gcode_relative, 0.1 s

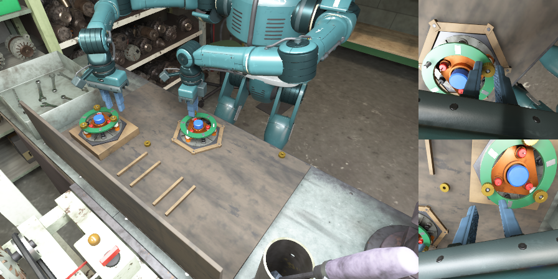R 523 -277 137, 0 0 -100, 22 -97 0, 33. L 360 -97 78, -1 -1 -100, -98 -22 2, 20. Base. Camera 932 313 650, -60 -36 -71, -52 86 0

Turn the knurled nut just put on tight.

T1 G91 G1 X0.0 Y4.1 Z1.5 A0.0 B0.0 C0.5 S32.9
T2 G91 G1 X0.0 Y0.0 Z0.0 A0.0 B0.0 C0.0 S0.0
